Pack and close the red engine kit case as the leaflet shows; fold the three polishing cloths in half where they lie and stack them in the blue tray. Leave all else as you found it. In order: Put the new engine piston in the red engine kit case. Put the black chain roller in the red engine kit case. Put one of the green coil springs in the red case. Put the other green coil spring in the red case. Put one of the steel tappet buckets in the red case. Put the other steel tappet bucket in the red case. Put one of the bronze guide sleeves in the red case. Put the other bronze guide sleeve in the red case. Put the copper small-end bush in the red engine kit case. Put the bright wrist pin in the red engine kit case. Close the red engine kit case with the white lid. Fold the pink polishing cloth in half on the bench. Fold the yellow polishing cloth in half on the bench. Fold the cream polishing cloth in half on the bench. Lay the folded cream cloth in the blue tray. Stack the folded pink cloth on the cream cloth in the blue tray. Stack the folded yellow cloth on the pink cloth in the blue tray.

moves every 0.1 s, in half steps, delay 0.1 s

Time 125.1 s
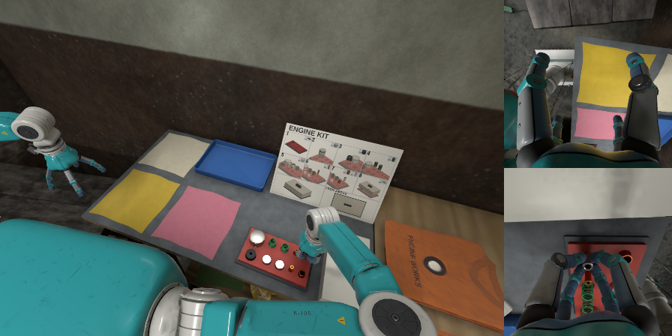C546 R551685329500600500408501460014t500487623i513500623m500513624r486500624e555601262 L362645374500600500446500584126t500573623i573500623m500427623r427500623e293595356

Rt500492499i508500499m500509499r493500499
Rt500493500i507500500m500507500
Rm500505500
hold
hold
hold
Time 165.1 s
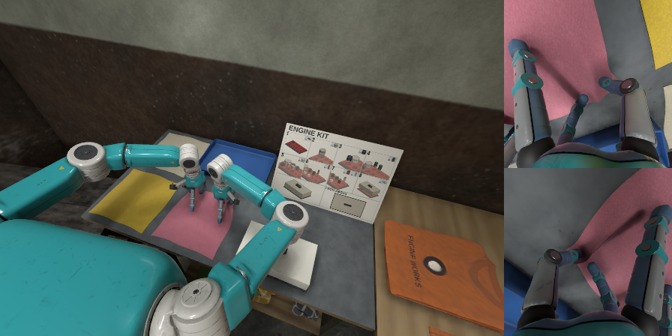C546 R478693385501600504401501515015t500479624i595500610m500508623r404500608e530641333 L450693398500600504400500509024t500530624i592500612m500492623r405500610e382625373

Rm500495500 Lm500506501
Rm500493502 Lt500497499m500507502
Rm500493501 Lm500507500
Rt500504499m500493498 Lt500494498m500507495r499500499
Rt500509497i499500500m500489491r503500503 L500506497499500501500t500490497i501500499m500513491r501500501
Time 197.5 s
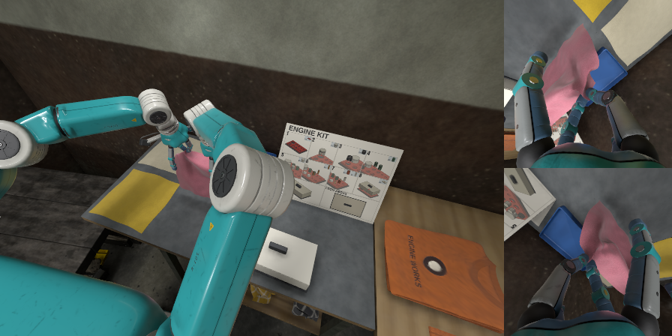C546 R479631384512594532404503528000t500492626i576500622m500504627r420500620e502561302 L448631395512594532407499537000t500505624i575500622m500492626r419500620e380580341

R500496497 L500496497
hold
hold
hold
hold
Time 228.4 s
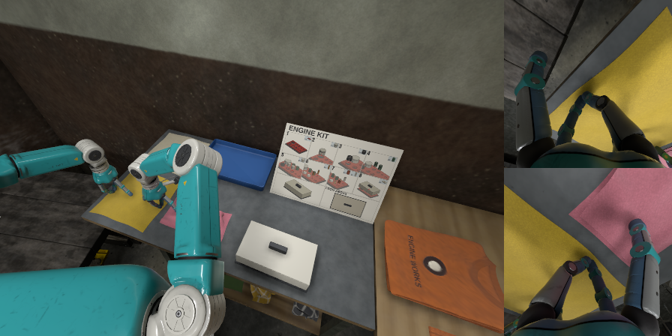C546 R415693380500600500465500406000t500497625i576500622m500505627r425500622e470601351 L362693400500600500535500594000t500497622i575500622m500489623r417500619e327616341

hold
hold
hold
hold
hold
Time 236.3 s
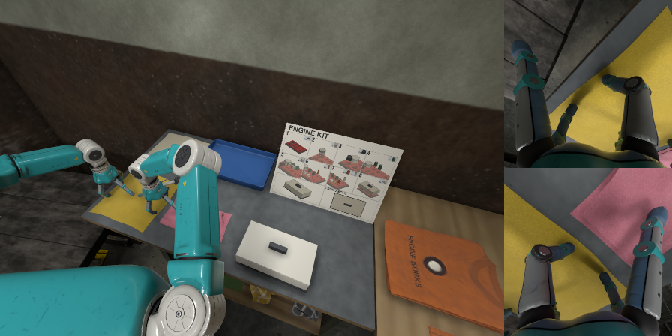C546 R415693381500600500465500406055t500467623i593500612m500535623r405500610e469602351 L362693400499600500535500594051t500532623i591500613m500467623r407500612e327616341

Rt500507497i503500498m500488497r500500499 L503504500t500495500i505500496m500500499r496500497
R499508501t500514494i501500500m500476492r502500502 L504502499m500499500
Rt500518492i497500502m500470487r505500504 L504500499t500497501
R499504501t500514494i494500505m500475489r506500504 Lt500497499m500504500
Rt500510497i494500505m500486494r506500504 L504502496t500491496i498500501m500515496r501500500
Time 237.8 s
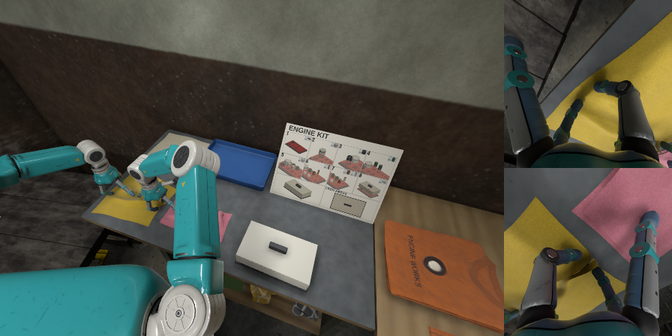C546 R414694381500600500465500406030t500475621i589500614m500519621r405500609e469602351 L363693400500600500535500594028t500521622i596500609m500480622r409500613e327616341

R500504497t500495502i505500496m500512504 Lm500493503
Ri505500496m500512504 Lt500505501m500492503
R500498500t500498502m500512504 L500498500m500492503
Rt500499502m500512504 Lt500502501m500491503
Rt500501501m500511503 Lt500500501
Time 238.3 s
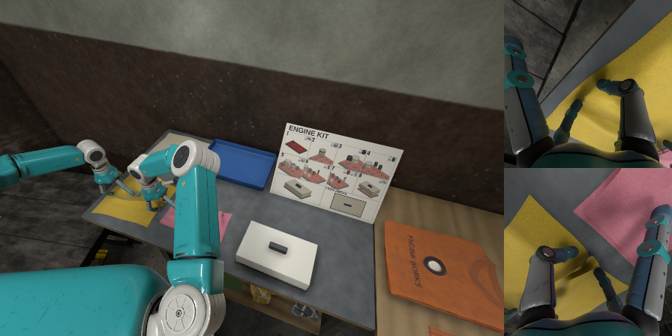C546 R414693381500600500465500406039t500471623i596500609m500524623r404500609e469602351 L363693400500600500535500594035t500526623i596500609m500478623r409500613e328616341

Rt500502501 L499500496t500498500m500492502
Rt500502500 Lt500497500m500492502
Rt500503500 Lt500494499m500502501r495500496
R499504493t500503500 L499502496m500504501
R499506493t500504499m500507502 L499504496t500495500m500505500
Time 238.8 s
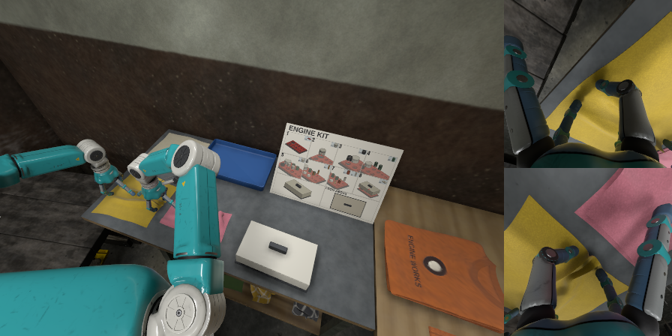C546 R414693381500600501465500406039t500473624i596500609m500526623r404500609e469602351 L363693400500600500535500594030t500522623i596500609m500478623r406500611e328616341

L500506497t500496500m500505500
Rt500504499m500506502 L501506499t500496501m500503500
R499506496t500503499 Lt500495500m500501500
Lt500495500
R499506496 L504506499t500494500
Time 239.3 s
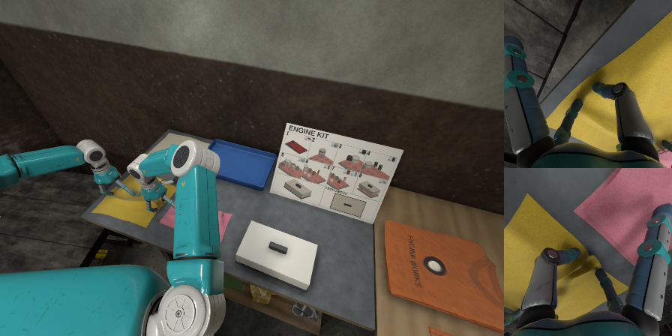C546 R414693381500600500465500406034t500477623i596500609m500525623r404500609e469602351 L363693399499600500535500594024t500516624i596500609m500479623r404500609e328616341

Rt500501500m500506502 Lt500494500m500501500
Rt500499501 Lt500494499m500501500
R499504496 L503506494t500494497i500500501m500509497
Rm500506503 L503506494499502499500t500487492i497500503m500519491r503500502
Rt500499500 Lt500483489i495500504m500527485r505500504
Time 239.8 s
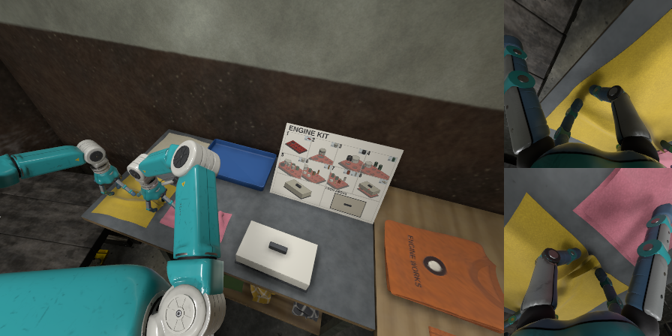C546 R414693381500600500465500406034t500477623i596500609m500524623r404500609e469602351 L364693399500600500535500594010t500508621i596500609m500485621r405500609e327616341

Li493500506r505500504
R499506496t500498500 Lt500492495i493500505m500513492r505500504
Rm500506502 Li495500503m500512493r505500504
Lt500504505i507500494m500494506r495500495
Lt500502504m500494506r493500494
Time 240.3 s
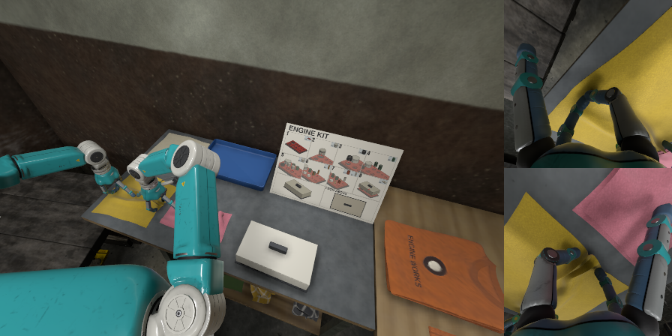C546 R413693381500600500465500406034t500476623i596500609m500523623r404500609e469602351 L364694399500600500535500594000t500503619i587500615m500494618r411500614e328616341

Lt500500504i509500493m500496505
Lt500498503m500500503
Lt500497502m500501502
Lt500497501m500503501
Rm500507502 Lm500505500
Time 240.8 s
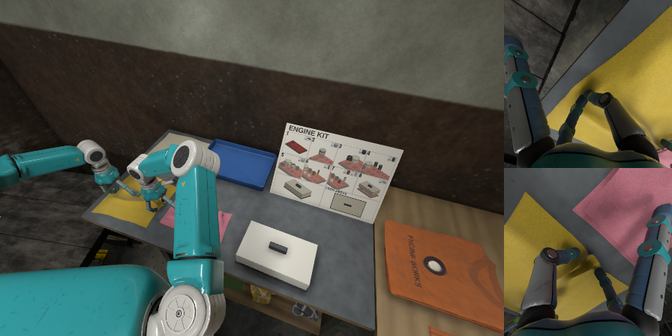C546 R413693381500600500465500406034t500476623i596500609m500523623r404500609e469602351 L364693399500600500535499594000t500500624i596500608m500491623r404500608e328616341

R500498500 L500498500
Lm500507500
Rm500507502 Lm500508501
Rt500501500 Lm500510500
Lt500493496m500513496
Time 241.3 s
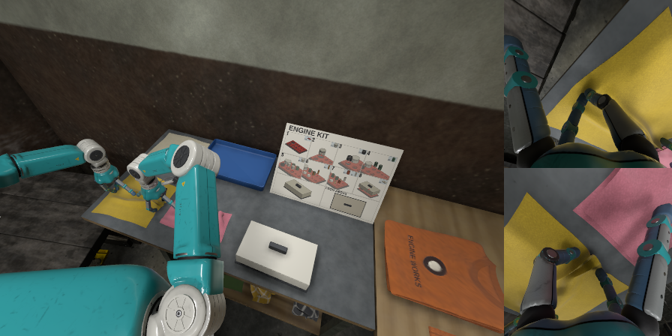C546 R413693381500600500465500406037t500476623i596500609m500526624r404500609e469602351 L364692399500600500535500594000t500503625i596500608m500494627r404500608e328615341

Rm500504501 Lt500485491i498500502m500520486r503500503
Lt500478485i495500504m500529477r505500504
Rm500503501 Lt500477484i494500505m500531474r505500504
Lt500479485i495500504m500532476r505500504
Rm500502501 Li495500504m500532476r505500504
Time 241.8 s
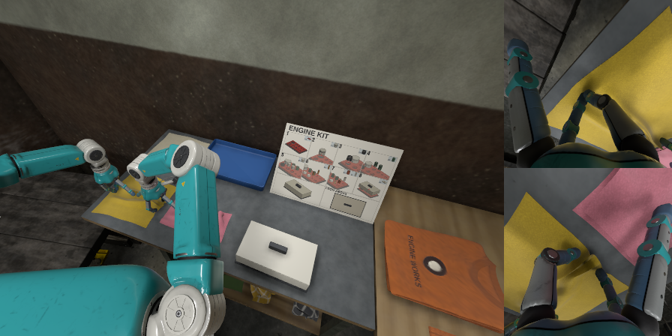C546 R413693381500600500465500406036t500476623i596500609m500526624r404500609e469602351 L364692399500600500535500594000t500500624i591500613m500493626r409500613e328616341

Li495500504r505500504
Li494500504r506500504
Rm500502500 Lr506500504
Rm500501500 Li497500502r506500504
Li496500502r506500503
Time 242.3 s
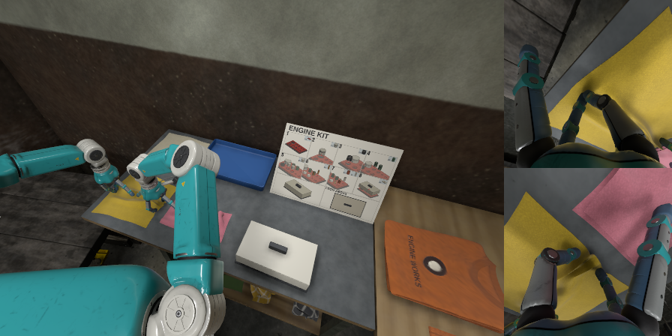C546 R413693381500600500465500406036t500476623i596500609m500525624r404500609e469602351 L364692399500600500535500594000t500499623i584500618m500493626r416500618e328616341

Li496500502r504500502
hold
Rm500500501 Li496500502r503500501
Li496500502
Lr503500501
Li497500501r502500501
Rm500499500
Li498500501
Rm500499499
hold
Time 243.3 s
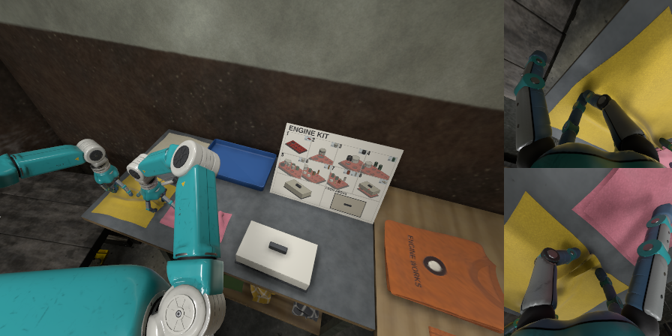C546 R413693381500600500465500406035t500476623i596500609m500524623r404500609e469602351 L364692399500600500535500594000t500499623i575500622m500493626r424500622e328616341

hold
hold
hold
hold
Rm500498500
hold
Rt500499500
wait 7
Rm500498499
hold
hold
hold
Rm500501500
hold
Rm500501501
Rt500500501
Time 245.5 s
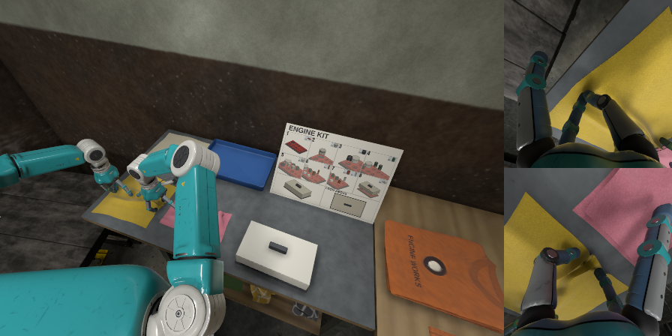C546 R413693381500600500465500406033t500476624i596500609m500523623r404500609e469602351 L364692399500600500535500594000t500499623i575500622m500493626r424500622e328616341

hold
hold
Rm500501500
hold
Rt500500499
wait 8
Rm500501501
hold
Rm500502501
hold
hold
hold
hold
hold
hold
Rm500503500
hold
hold
Rm500502501
hold
hold
hold
hold
hold
Rm500501501
hold
hold
hold
Rm500501500
Lt500482487i501500499m500531477
L500500500t500496494i507500497m500517487r494500497
R500498500 L500498500t500517500i513500493m500488498r486500492
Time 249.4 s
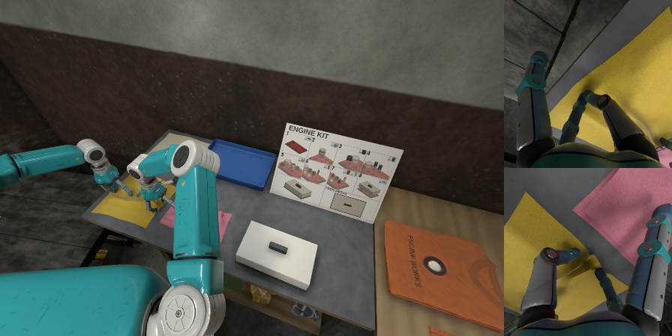C546 R413693381500600500465500406034t500476623i596500609m500524623r404500609e469602351 L364692399500600500535500594000t500499623i575500622m500493626r424500622e328616341

L500496500t500533501i515500491m500476499r484500490
Lt500527501m500472499r487500491
R500496497 Lt500521500i508500494r490500493
Li507500494
Lr496500497
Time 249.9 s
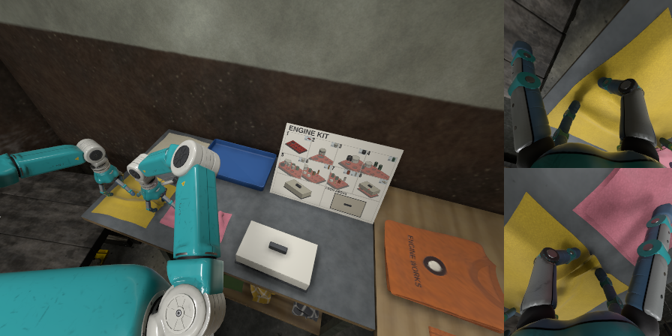C546 R413693381500600500465500406035t500476623i596500609m500524623r404500609e469602351 L364692400500600500535500594049t500531624i592500612m500469624r406500611e327615341

Rm500499500
hold
hold
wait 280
R500496500
hold
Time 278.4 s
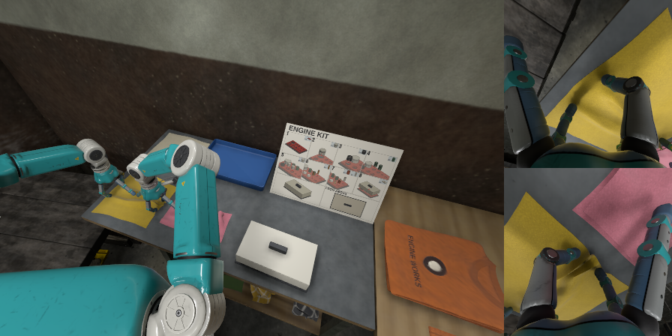C546 R413693381500600500465500406034t500476623i596500609m500524623r404500609e469602351 L364692400500600500535500594055t500534623i596500609m500466623r404500608e327615341

R499494499
R500494497
hold
hold
hold
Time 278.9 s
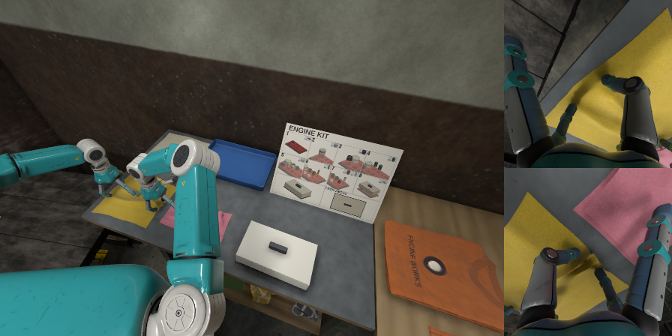C546 R413693381500600500465500406034t500476623i596500609m500524623r404500609e469601351 L364692400500600500535500594055t500534623i596500609m500466623r404500608e327615341

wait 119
Rt500495500m500505500 L500496497500498500500t500495500m500505500
hold
L500492500500496500500t500495500m500505500
L501490499500492500500t500497499m500504499
L503488497500488500500t500494498i497500502m500509497r502500502
L504490496500486500500t500498499i501500500m500503499r501500500
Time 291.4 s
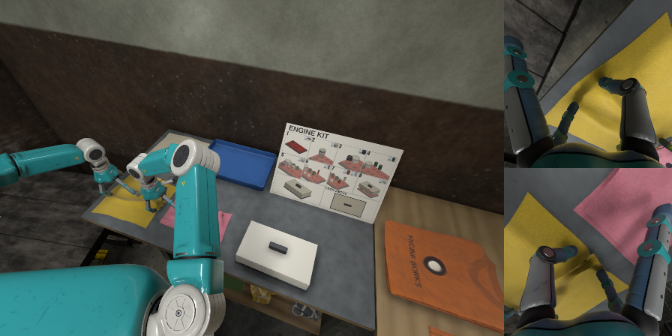C546 R413693381500600500465500406044t500471623i596500609m500528623r404500609e469601351 L364691399500600500531500595044t500528623i596500609m500471623r404500608e328614341

L507492493500482500500t500496499i498500502m500506499r501500501
R500498497 L511496492500480500500t500502501i502500499m500497501r499500499
L514496492500480500500m500497501r497500497
R499498499 L514498492500482500500r498500498
R497498497 L510502493500488500500m500498501r498500498
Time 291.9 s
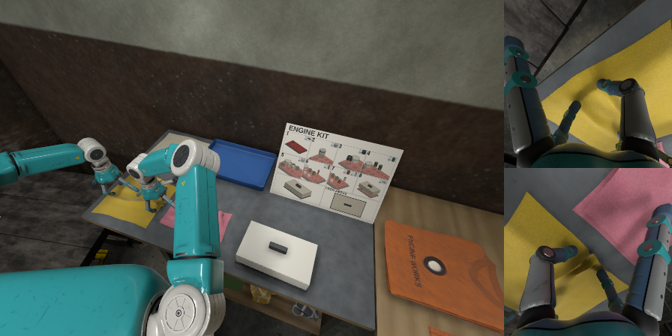C546 R413693381500600500465500406044t500471623i596500609m500529623r404500609e469601351 L367690398500600500514500599040t500527623i596500609m500474622r405500610e329613341

L506506494500494500500r497500497
L503506497r497500497
L501504499
R500498497 L500502500
Lr498500498
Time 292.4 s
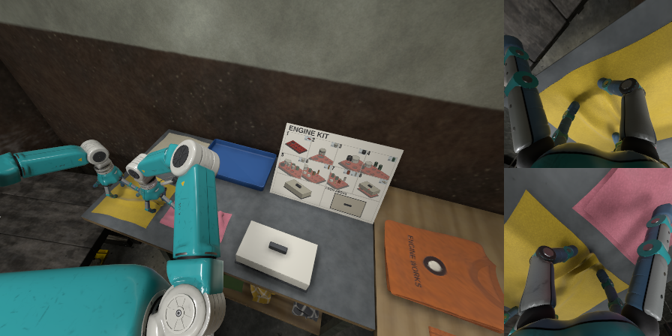C546 R413693381500600500465500406044t500471623i596500609m500529623r404500609e468601351 L368692397500600500510500599042t500528623i596500608m500472623r406500610e329614341

L500498497
L500498497
L499500499
hold
L501500499
L501500499
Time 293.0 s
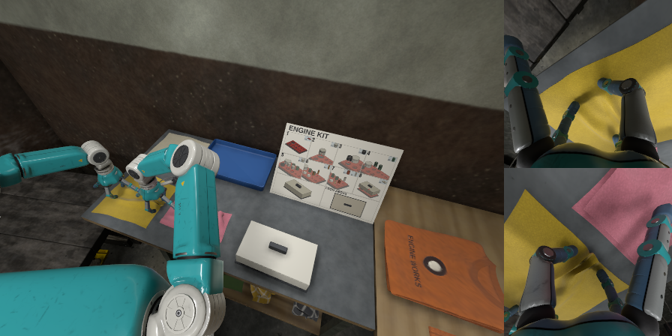C546 R413693380500600500465500406044t500471623i596500609m500529623r404500609e468601351 L368693398500600500510500599042t500528623i596500608m500472623r406500611e329615341

hold
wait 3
Rt500503501m500495500 Lt500496500m500504500
Rt500504501 Lm500505500
Rt500504500m500495500 L500500497t500496500
Rt500506500m500494500 L501500499503498500500t500496500m500505500
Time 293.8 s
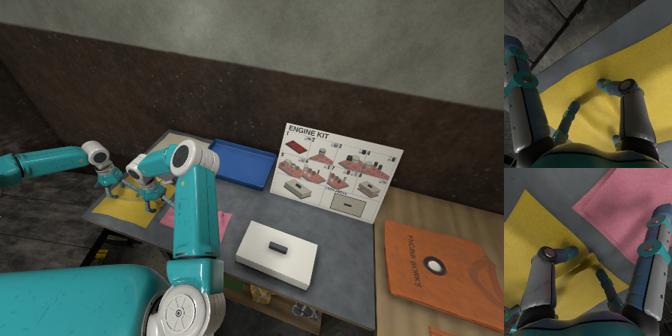C546 R413693380500600500465500406037t500474624i596500609m500525623r404500609e468601351 L368693397500600499510501599038t500524623i596500608m500473623r406500611e329615341

Rt500506500m500495500 Lt500496500m500506500
Rt500505500m500494500 Lt500496500m500501500
Rt500506500m500494500 Lt500496500
Rt500506500m500494500 Lt500496500
Rt500506500m500494500 Lt500496500
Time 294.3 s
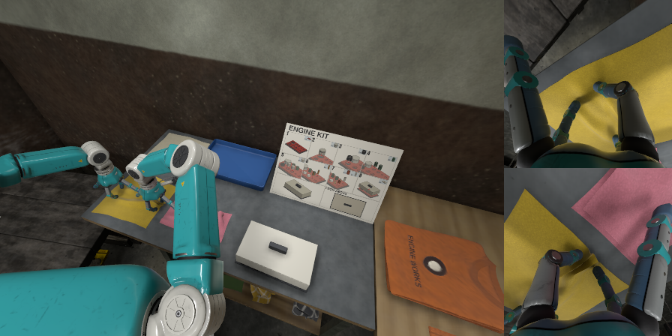C546 R413693380500600500465500406022t500482623i596500609m500518624r404500609e468601351 L368693397500600500509500600032t500519623i596500608m500474624r406500611e329614341

Rt500506500m500494500 Lt500496500
Rt500506500m500494500 Lt500496500
Rt500506500m500494500 Lt500496500
Rt500506499m500493499 Lt500496500
Rt500506499m500493499 Lt500496500
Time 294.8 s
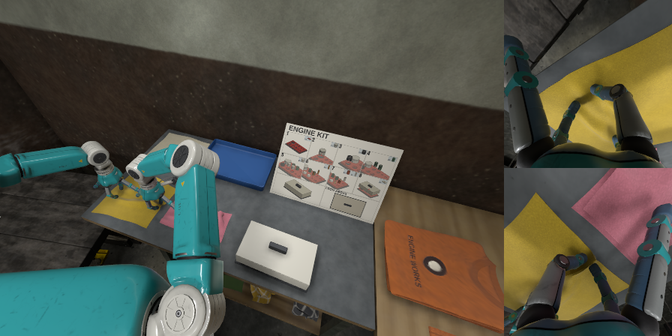C546 R413693380500600500465500406006t500491624i596500609m500510624r404500609e468601351 L368693397500600500509500600026t500513623i596500608m500473623r406500611e329614341

Rt500506499m500493499 Lt500495500
Rt500506499m500492501 Lt500495500
Rt500505499m500493501 Lt500495500
Rt500508496m500490494r501500501 Lt500495500
Rt500513493i497500502m500484490r504500503 Lt500495500
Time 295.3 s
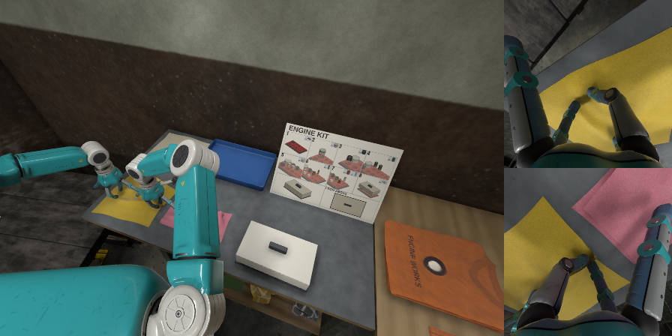C546 R413692380500600500465500406002t500491626i596500609m500506627r404500609e469601351 L368693397500600500509500600019t500506623i596500608m500474623r406500611e329615341

Rt500515492i494500505m500482489r505500504 Lt500495500
Rm500481490r505500504 Lt500496500
Ri495500504r505500504 Lt500497498i499500501m500507498r498500499
Ri495500504r505500504 Lt500494496i497500503m500513496r501500501
Ri494500504r506500504 Lt500494495i494500505m500515495r505500504
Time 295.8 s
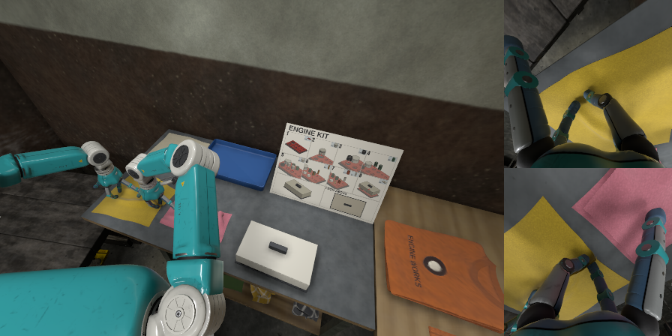C546 R413693380500600500465500406001t500493625i590500614m500507627r410500614e468601351 L368693397500600500509500600010t500499622i596500609m500476623r405500610e329615341

Ri494500504r506500504 Li494500505
Rr506500504 Lt500503503i502500498m500497502r497500497
Ri496500502r506500503 Lt500503504m500499503
Ri496500502r506500503
Rr505500503
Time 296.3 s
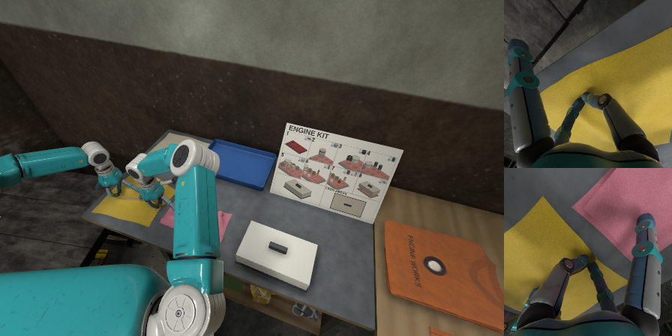C546 R413693380500600500465500406001t500493625i582500619m500507627r419500619e469601351 L368693397500600500509500600001t500498622i594500610m500483622r405500610e329615341

Ri496500502r505500502 Lm500503501
Ri496500502 Lm500504500
Lm500504500
Ri497500501 Lm500505500
Lm500506500
Ri498500501 Lt500497498m500506497r501500501
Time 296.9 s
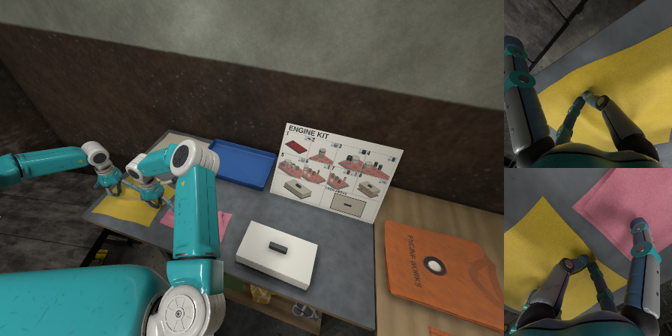C546 R413693380500600500465500406001t500493625i576500621m500507627r425500622e468601351 L368693397500600500509500600000t500498623i596500609m500485624r404500608e329614341

Lt500494496i496500503m500511494r504500503
Lt500492495i495500504m500513493r505500504
Li495500504m500512494r505500504
R500498500 Li495500504r505500504
Li495500504r505500504
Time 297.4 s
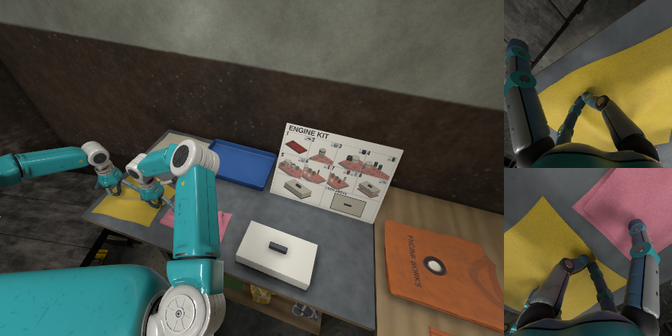C546 R413693380500600500465500406001t500493625i575500622m500507627r425500622e468601351 L368693397500600500509500600000t500497622i591500612m500488623r408500612e329615341

Li494500504r505500504
Li494500504r506500504
Li494500504r506500504
Li494500503r506500504
Li494500503r506500503
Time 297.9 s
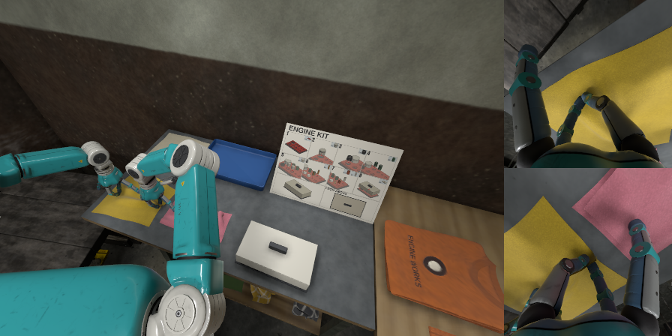C546 R413692380500600500465500406000t500493625i575500622m500507627r425500622e468601351 L368693397500600500509500600000t500497622i583500618m500488623r415500617e329615341

Li495500503r506500503
Li495500502r505500503
Rt500514492m500480489 Li496500502r505500502
Rt500516490m500476486 Lt500501499i501500499m500506496r499500500
R500496497 L500496500t500520504i511500494m500493500r490500494
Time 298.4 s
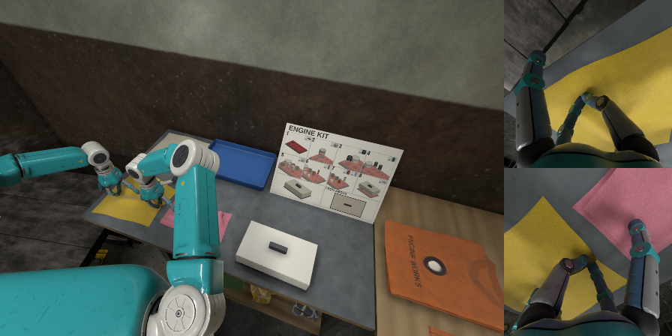C546 R413692380500600500465500406000t500493625i575500622m500507627r425500622e468601351 L368693397500600500509500600000t500497622i576500622m500488623r423500621e329615341

R500494497t500517490 Lt500530502i518500489m500483501r485500491
R501492499 L500492497t500531501i516500490m500480502r487500491
R501488499 L500492497500498500500t500525498i511500492m500485501r490500492
R499484499 L501490499t500517497r493500494
R499480499 L501486499500498500500t500505499
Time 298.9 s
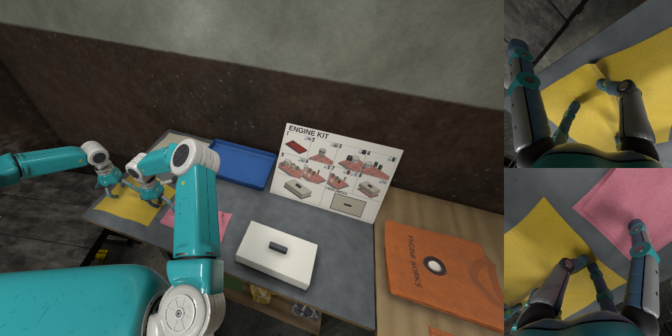C546 R413691380500600500465500406000t500493625i575500622m500507627r425500622e469600351 L368692397500600500508500600047t500531623i594500610m500471623r407500611e329614341

R501478499 L500484497500498500500t500500501r498500498
R501476499 L499484499500496500500t500497501i501500499
R499474499 L499482499
R499472499 L497480500500496500500
R499472499 L496480501500496500500t500499500
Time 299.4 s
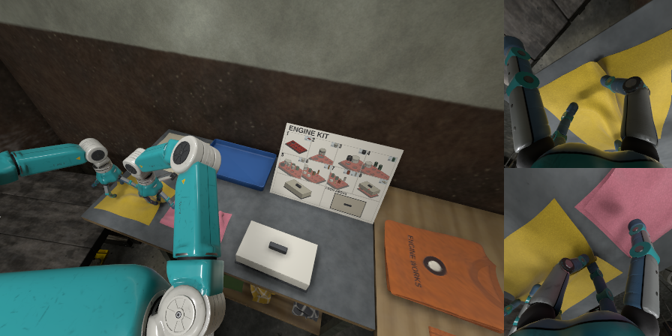C546 R413685381500600500465500406000t500493625i575500622m500507627r425500622e470596350 L368689397500600500506500600051t500533623i595500609m500469623r404500608e328612341

R499472499 L496482501500496500500
R499472499 L494484500
R499474499 L494486500500498500500
R499478499 L494486500500496500500
R500480500 L496486501
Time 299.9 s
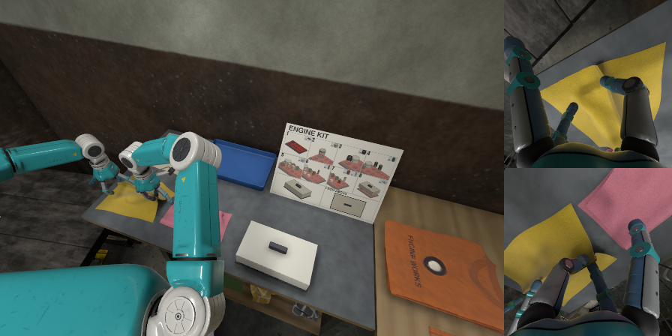C546 R412679381500600500465500406000t500493625i575500622m500507627r425500622e470593349 L366685398500600500503500600050t500532623i595500610m500469623r404500608e328610341

R500484500 L496488501
R499486499 L497492500
R500490497 L499494499500498500500
R501492499
L499496499
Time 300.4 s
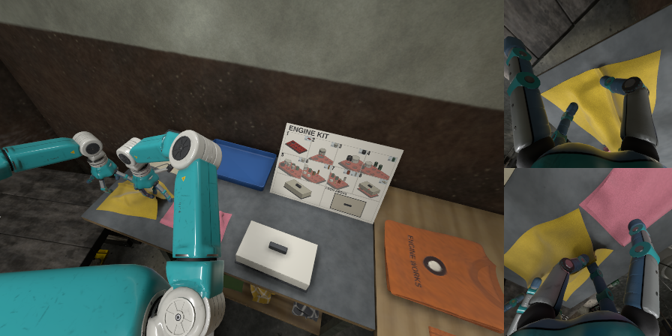C546 R412676381500600500465500406000t500493625i575500622m500507627r425500622e471592349 L366683399500600500501500600050t500532623i595500610m500469623r404500608e327609341

R499496499
hold
hold
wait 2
L501500499t500504500m500496500
L504504499
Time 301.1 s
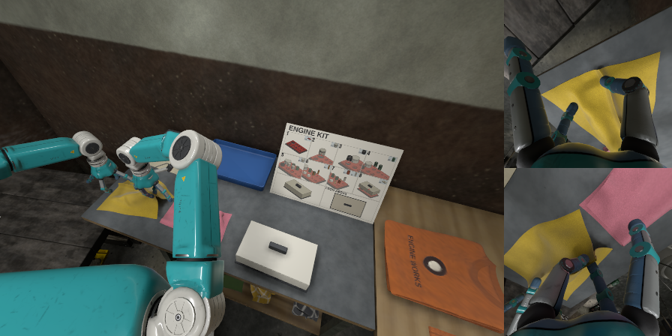C546 R412676381500600500465500406000t500493625i575500622m500507627r425500622e471592348 L365683399500600500501500600050t500532623i595500610m500469623r404500608e328609341

L506510500
L506516503m500498500
L507518504
L508518503
L506516500
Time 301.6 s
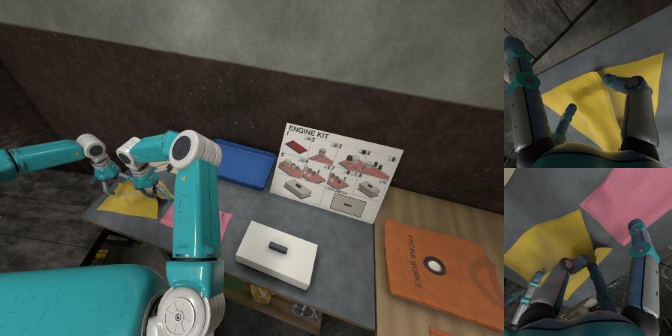C546 R412676381500600500465500406000t500493625i575500622m500507627r425500622e471592348 L367688399500600500501500600058t500536623i595500610m500465623r404500608e330613341

L503514500
L501512501
L500510500
L500506497
L500504497
